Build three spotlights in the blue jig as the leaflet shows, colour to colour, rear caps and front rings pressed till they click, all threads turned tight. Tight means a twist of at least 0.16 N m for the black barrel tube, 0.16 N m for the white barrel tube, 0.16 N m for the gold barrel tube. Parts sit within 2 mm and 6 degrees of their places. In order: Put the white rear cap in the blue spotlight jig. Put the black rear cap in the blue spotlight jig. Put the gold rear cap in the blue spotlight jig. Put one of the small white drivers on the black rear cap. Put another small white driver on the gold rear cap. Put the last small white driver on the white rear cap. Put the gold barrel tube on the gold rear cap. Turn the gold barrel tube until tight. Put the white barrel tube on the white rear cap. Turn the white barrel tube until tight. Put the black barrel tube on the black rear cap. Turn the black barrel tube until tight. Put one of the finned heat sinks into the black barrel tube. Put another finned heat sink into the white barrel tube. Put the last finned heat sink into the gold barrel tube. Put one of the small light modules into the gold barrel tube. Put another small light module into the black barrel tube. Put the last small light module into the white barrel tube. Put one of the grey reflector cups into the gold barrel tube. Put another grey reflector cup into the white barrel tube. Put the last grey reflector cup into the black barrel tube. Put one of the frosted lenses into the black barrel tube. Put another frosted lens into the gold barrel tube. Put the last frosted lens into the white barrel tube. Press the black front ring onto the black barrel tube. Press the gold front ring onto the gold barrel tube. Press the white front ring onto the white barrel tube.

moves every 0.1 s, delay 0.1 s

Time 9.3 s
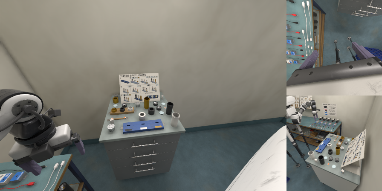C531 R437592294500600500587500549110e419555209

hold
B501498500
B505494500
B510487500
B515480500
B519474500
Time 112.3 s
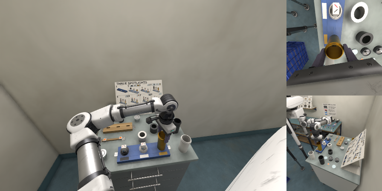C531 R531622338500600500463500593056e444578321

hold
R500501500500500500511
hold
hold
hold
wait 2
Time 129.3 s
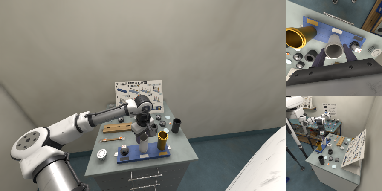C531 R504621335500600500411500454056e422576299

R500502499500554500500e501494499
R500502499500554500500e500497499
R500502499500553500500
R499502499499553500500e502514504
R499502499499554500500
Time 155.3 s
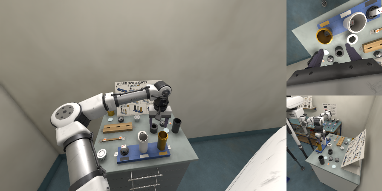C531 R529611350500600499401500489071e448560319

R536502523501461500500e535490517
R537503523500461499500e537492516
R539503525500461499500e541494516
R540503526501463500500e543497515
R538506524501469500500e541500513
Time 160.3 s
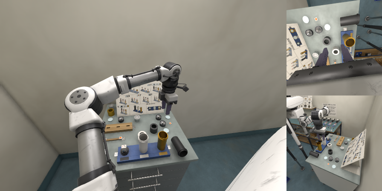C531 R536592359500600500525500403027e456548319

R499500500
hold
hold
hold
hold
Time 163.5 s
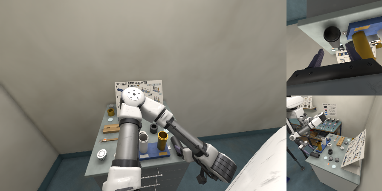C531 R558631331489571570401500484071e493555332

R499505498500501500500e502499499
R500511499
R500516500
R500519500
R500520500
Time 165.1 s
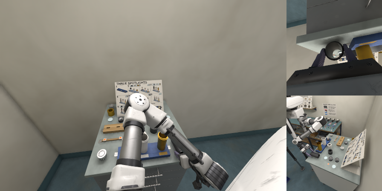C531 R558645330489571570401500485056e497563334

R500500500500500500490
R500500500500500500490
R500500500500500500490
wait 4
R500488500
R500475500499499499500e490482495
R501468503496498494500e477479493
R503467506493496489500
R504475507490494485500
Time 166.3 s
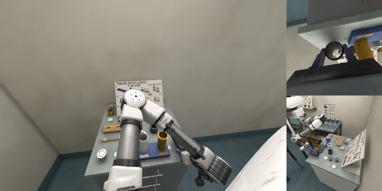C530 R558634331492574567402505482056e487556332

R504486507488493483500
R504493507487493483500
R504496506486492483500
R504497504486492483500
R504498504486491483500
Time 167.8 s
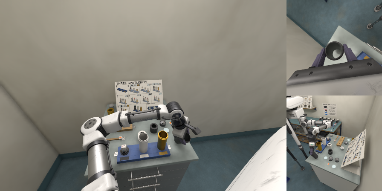C531 R565624338547589500447528420056e450590325

R504495505480492490500e497521495
R504496506481492492500
R503503506484494494500
R502508505488496495500
R501507503494498497500
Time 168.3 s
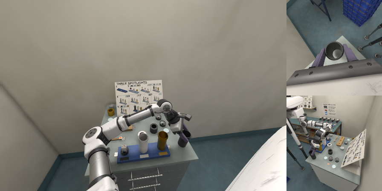C531 R568624341563575477463502407056e450605322

hold
hold
hold
R500504500
R500507500
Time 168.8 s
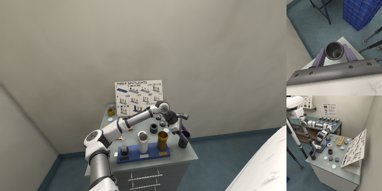C531 R568625342564573476464500407056e450606322

R500507500
R500506500
hold
R500502500
hold
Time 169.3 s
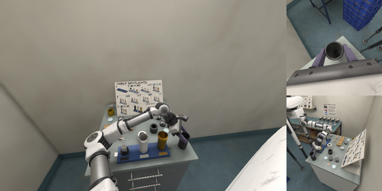C531 R568628342564573476464500407056e450608321

hold
R500500500
hold
hold
hold
R500500500500500500515
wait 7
R500489500
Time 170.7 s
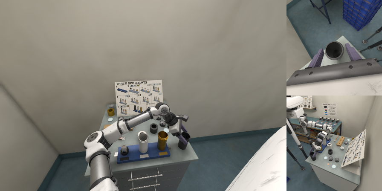C531 R568628342564573476464500407071e450608321

R500478500499500501500
R500472500498497504500
R500472500497494507500e504469509
R501482500495489511500e505464509
R500494500493484516500
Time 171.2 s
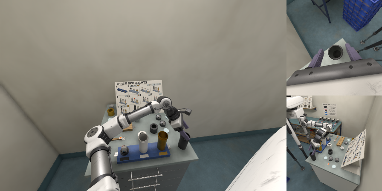C531 R568617342561576477469496405071e451599324

R499500500493482518500
R500500500495482517500
R499500500496481517500
R499500500496480516500
R499500500497480516500e515466503
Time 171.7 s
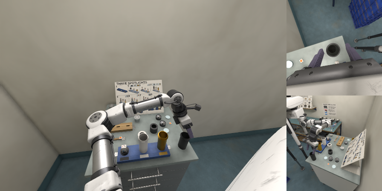C531 R567616342541590485505481402071e458580329

R499500501498480516500
R499499501499479515500
R499499500501479515500
R499500500502479515500e523469499
R499500500502479514500
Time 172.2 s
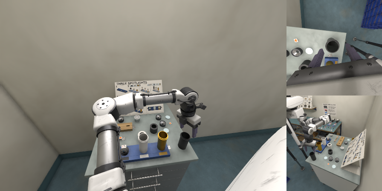C531 R567616342517598494547486413071e468564330

R499506500502483511500
R500511500502489507500
R500509501502494504500
R500503500
R499500500500500500500
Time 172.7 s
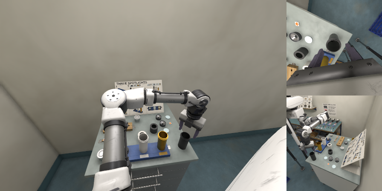C531 R566619342500600500570500429071e477556330

hold
R500501500
R499507500
R497513500
R497518501
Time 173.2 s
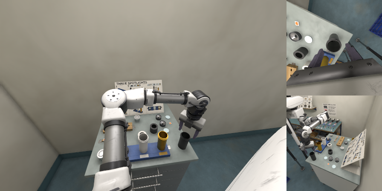C531 R566620342500600500570500429071e476556330

R500520500
R501516500e501505502
R500510500
hold
hold
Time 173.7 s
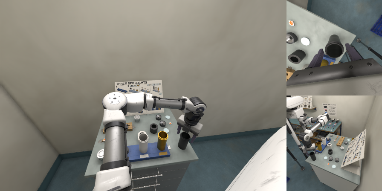C531 R565629342500600500570500429071e476560331

hold
R500500500500500500460
R500500500500500500460
R500500500500500500460
R500500500500500500460
R500500500500500500490
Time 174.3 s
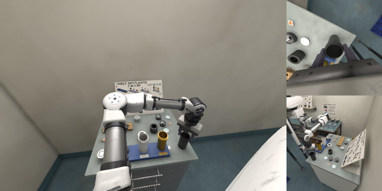C531 R565629342500600500570500429056e476560331

R500500500500500500490
R500500500500500500490
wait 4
R500488500
R500475500
R500463500
R500456499e500494498
R497452498500499500500e498493497
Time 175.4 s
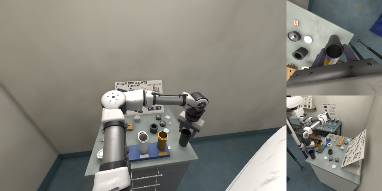C531 R565619342500600500570500429056e476557330

R491452499499497500500e495483492
R479455497499491500500
R468461495500485500500
R460470494500478500500e466490484
R455477494499473500500e462498484
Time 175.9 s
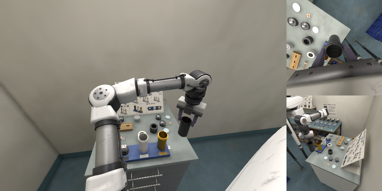C531 R557595341501600500579500439056e468549325

R452483494499468500500e460496479
R451487494500464501500e460489471
R453490494500463501500e462487467
R455493494499463500500e464499472
R455495494499463500500e466506475
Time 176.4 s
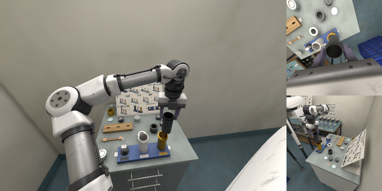C531 R532585338500600501600500495056e447545311

R455496495499463500500
R455497495499463500500
R455498494500464500500
R453501494500464501500
R451504494500464501500
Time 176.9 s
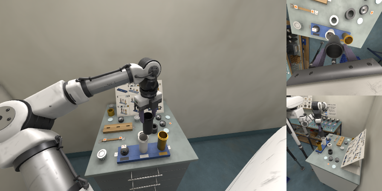C531 R507583335501600500579499561056e429545293

R451508494500467500500e477499454
R452514494500471500500e480503456
R458525495499478500500e482511465
R468535496499485500500e485516475
R482538498500493501500
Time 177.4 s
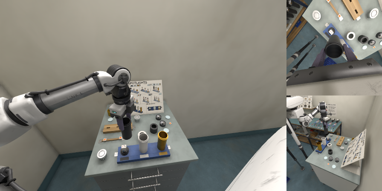C530 R482590332500600500533500594056e417547270

R493536500500498501500
R499529500
R500522500
R500512500
hold
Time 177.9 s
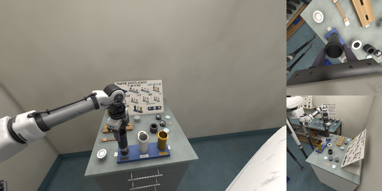C531 R477609331500600500527500596056e413555268

hold
hold
R501503500
R502507500
R502512500
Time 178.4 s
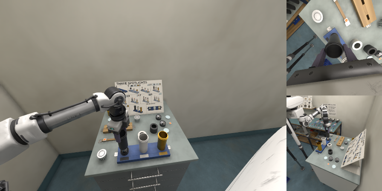C531 R477610331500600500527500596056e413555268

R501516500
R500516500
R500514500e498502499
R500510500e499500499
R500506500e498502499
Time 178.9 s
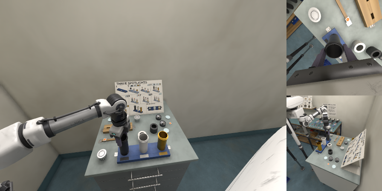C531 R478618331500600500527500596056e412558269

R499504500
R499505500
R500505500
R500504500
hold
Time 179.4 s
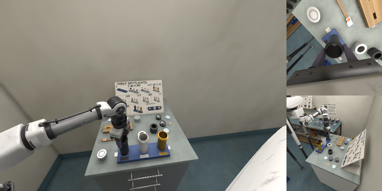C531 R478620331500600500527500596056e412559269

hold
R500501500501505500500
R500501500501513500500
R499501500500524500500
R499501500500535500500e497512502
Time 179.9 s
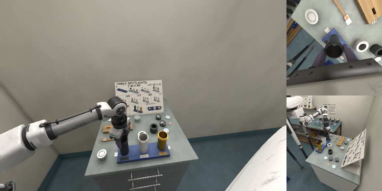C531 R478620331500600500540500592056e411560269

R500501500500544500500
R500501500500550500500
R500501500500552500500e497517503
R500502500500552500500
R500502500500553500500
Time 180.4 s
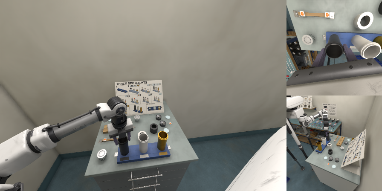C531 R478620331500600500596500529056e410568271

R500502500500553500500e499516504
R500502500500553500500
R500502500500553500500e500511503
R500502500499553500500e500495499
R500502500499553500500
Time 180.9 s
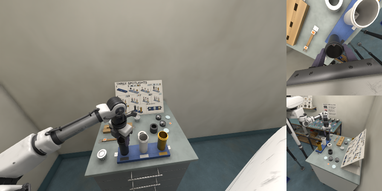C531 R477621331500600500570500429056e409575273

R501502500500553500500e500507502
R501502500500553500500e500497499
R501502499500553500500e500495498
R501502499500552500500
R501502499499553500500e500502501
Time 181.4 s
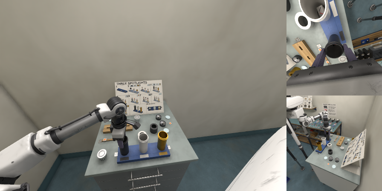C531 R477620331500600500479500402056e409576273

R501502499499553500500e500495499
R501502499499553500500e500502501
R501502499499553500500e500505502
R501502498499553500500e500496499
R500502498499553500500e500498499
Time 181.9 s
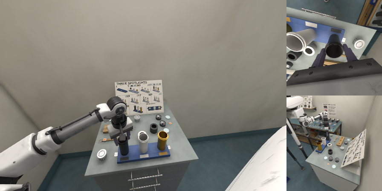C531 R477620331500600500411500455056e409576273

R500502498499553500500
R500502498499553501500e500512504
R500502498499553501500
R500502498500549501500e500512503
R500502498500531500500
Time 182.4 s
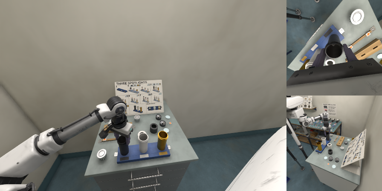C531 R478620331500600500413500549056e409579274

hold
hold
R499502498499501501500
hold
hold
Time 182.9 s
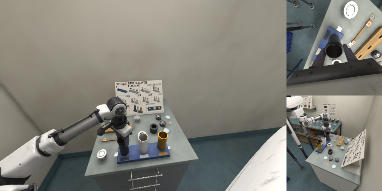C531 R478621331500600500423500564056e409582275

R500500500500500500500
hold
hold
hold
R500500500500500500512
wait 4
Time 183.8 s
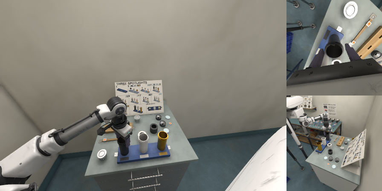C531 R478621331500600500423500564068e409582275

hold
R499501499500477500500e500474492
R499502499500454500500e500465489
R500501499500446500500
R501500499500445500500e502484497
R500500500500445500500
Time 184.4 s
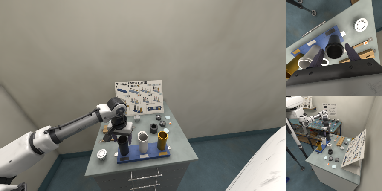C530 R478621331500600500400500505068e409572272

R499499500500446500500e502482495
R500500500500446500500
R500500500500445500500
R500500500500445500500
R500500500501445500500
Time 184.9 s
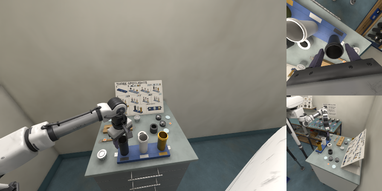C531 R477621331500600500445500417068e411564270

R500500500501446500500e504484496
R500500500500446500500
R500500501500445499500
R500500500500445499500e499504500
R500500500500446500500
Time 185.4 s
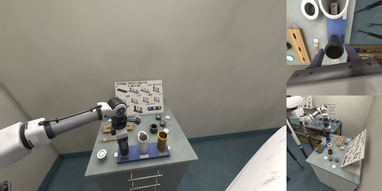C531 R477621331500600500553500415068e412557268

R500500500500446500500e501496499
R500499500500445500500e500501500
R500500500500445500500e499503500
R500500500500445500500e499505502
R500500500500446500500
